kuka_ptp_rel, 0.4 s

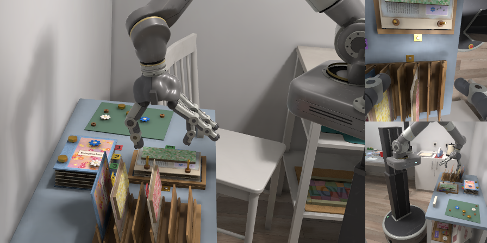R joints -23 44 43 100 -47 70 -155, 334 429 181, -16 -11 -98, -82 -53 20, 96, tips 0 -66 176, 30 121 160, 0 54 178, -30 124 157. Torso joints 830. Base. Camera -428 1441 866, 51 -73 -45, -79 -60 7

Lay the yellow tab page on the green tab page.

PTP_REL {A1 -6.96, A2 5.80, A3 -1.48, A4 -12.77, A5 -2.04, A6 9.36, A7 -3.74}
GRIP(65.5)
SET_thumb({thumb_x 0.0, thumb_y 9.9, thumb_z 0.0})
SET_middle({middle_x 0.0, middle_y -13.4, middle_z 0.0})
